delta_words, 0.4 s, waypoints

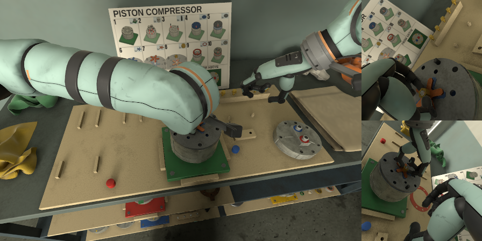R 177 262 271, 0 100 0, -95 0 32, 18, tips 14 18 90, 14 61 91, 5 37 63. L 34 325 249, 1 100 -1, -17 0 -98, 5, tips 15 -26 90, 15 -51 92, 5 -36 62. Base. Head -1 37. Camera 461, 0 78 63, 100 0 0

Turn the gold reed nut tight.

R right 1 tipaway 0 open 1t500500500i500500500m500500500 L right 1 cw 3 close 5t500496497i500505497m500500498 B500500500
